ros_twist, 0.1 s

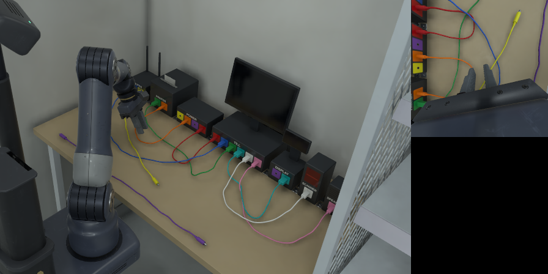R 440 199 894, 14 -36 -92, -94 -34 -1, 21. Base. Camera -528 -834 1969, 62 48 -61, 66 -75 8

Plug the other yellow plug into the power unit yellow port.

twist: {linear: {x: -0.151, y: -0.246, z: -0.008}, angular: {x: 0.02, y: 0.05, z: -1.29}}
gripper: {position: 0.018}
cmd_vel: {linear: {x: 0.000, y: 0.000}, angular: {z: 0.00}}
